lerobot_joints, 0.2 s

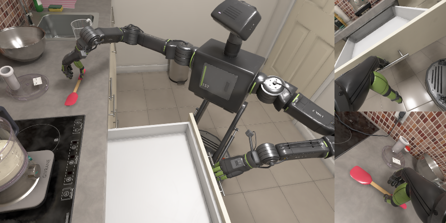R joints 95 85 -74 93 -119 89 -128, 441 -580 968, 0 0 -100, 66 -75 0, 33, tips 15 23 124, 21 71 125, 4 71 126, -12 71 122, -27 73 109. L joints 67 81 -85 131 81 -42 7, 341 207 777, -11 -11 -99, -70 71 0, 96, tips 15 12 123, 21 -103 125, 4 -106 125, -13 -107 122, -28 -104 102. Torso joints 293. Camera 856 201 1585, -59 -35 -73, -57 82 7
{"right_j1.pos": 94.7, "right_j2.pos": 84.9, "right_j3.pos": -74.2, "right_j4.pos": 93.4, "right_j5.pos": -119.0, "right_j6.pos": 88.7, "right_j7.pos": -127.6, "right_grip.pos": 35, "right_thumb_x.pos": 14.7, "right_thumb_y.pos": 22.5, "right_thumb_z.pos": 124.4, "right_index_x.pos": 21.0, "right_index_y.pos": 70.9, "right_index_z.pos": 125.4, "right_middle_x.pos": 4.0, "right_middle_y.pos": 70.8, "right_middle_z.pos": 125.6, "right_ring_x.pos": -12.4, "right_ring_y.pos": 71.3, "right_ring_z.pos": 121.7, "right_little_x.pos": -27.4, "right_little_y.pos": 73.3, "right_little_z.pos": 109.1, "left_j1.pos": 67.4, "left_j2.pos": 80.6, "left_j3.pos": -85.0, "left_j4.pos": 131.3, "left_j5.pos": 80.5, "left_j6.pos": -41.6, "left_j7.pos": 7.0, "left_grip.pos": 100, "left_thumb_x.pos": 15.0, "left_thumb_y.pos": 12.3, "left_thumb_z.pos": 123.0, "left_index_x.pos": 20.6, "left_index_y.pos": -102.9, "left_index_z.pos": 125.2, "left_middle_x.pos": 4.0, "left_middle_y.pos": -106.2, "left_middle_z.pos": 125.3, "left_ring_x.pos": -12.5, "left_ring_y.pos": -106.9, "left_ring_z.pos": 121.5, "left_little_x.pos": -28.1, "left_little_y.pos": -104.4, "left_little_z.pos": 102.2, "t1.pos": 293.4}

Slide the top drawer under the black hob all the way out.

{"right_j1.pos": 94.6, "right_j2.pos": 84.9, "right_j3.pos": -74.3, "right_j4.pos": 93.4, "right_j5.pos": -119.0, "right_j6.pos": 88.6, "right_j7.pos": -127.6, "right_grip.pos": 35, "right_thumb_x.pos": 15.2, "right_thumb_y.pos": 22.8, "right_thumb_z.pos": 125.2, "right_index_x.pos": 21.0, "right_index_y.pos": 71.1, "right_index_z.pos": 125.5, "right_middle_x.pos": 4.1, "right_middle_y.pos": 71.4, "right_middle_z.pos": 125.2, "right_ring_x.pos": -12.5, "right_ring_y.pos": 71.2, "right_ring_z.pos": 121.8, "right_little_x.pos": -27.4, "right_little_y.pos": 73.6, "right_little_z.pos": 108.8, "left_j1.pos": 66.5, "left_j2.pos": 84.9, "left_j3.pos": -85.3, "left_j4.pos": 132.5, "left_j5.pos": 84.2, "left_j6.pos": -40.3, "left_j7.pos": 2.2, "left_grip.pos": 100, "left_thumb_x.pos": 15.1, "left_thumb_y.pos": 12.0, "left_thumb_z.pos": 123.1, "left_index_x.pos": 19.9, "left_index_y.pos": -102.6, "left_index_z.pos": 125.2, "left_middle_x.pos": 4.0, "left_middle_y.pos": -106.2, "left_middle_z.pos": 125.3, "left_ring_x.pos": -12.5, "left_ring_y.pos": -106.9, "left_ring_z.pos": 121.5, "left_little_x.pos": -28.1, "left_little_y.pos": -104.4, "left_little_z.pos": 102.2, "t1.pos": 293.4}
